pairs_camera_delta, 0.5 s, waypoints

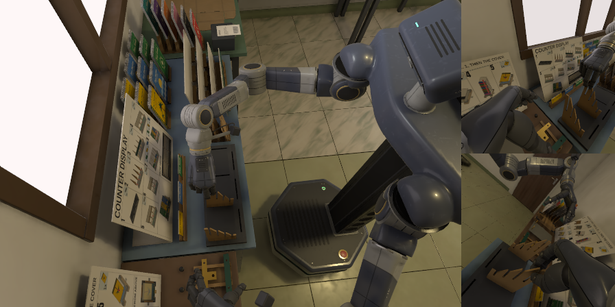R -64 113 854, 0 61 80, 10 79 -60, 0, tips 15 40 124, 23 53 126, 7 54 125, -9 40 59, -20 37 56. L -28 312 682, 8 -9 99, 97 25 -6, 96, tips 15 12 123, 21 -106 124, 4 -106 125, -13 -107 122, -28 -104 102. Base. Camera 1750, -1 -49 -87

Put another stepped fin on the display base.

R: position x=-7 y=+7 z=+12 rotation rx=+0.0 ry=+2.8 rz=-1.5 thumb thumb_x=+2 thumb_y=+16 thumb_z=-6 index index_x=-2 index_y=-9 index_z=-3 middle middle_x=-1 middle_y=-7 middle_z=-4 ring ring_x=+0 ring_y=+0 ring_z=+0 little little_x=+1 little_y=+0 little_z=+0 | base forward=+0 left=+0 turn_left=+0.0
